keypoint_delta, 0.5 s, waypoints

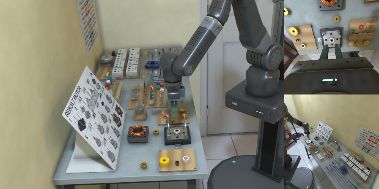R 69 703 1126, 0 100 0, 4 0 100, 21. Base. Camera 826, -4 47 88, 100 9 0

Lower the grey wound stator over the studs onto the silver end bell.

R398508507495500434507501566 B500500500
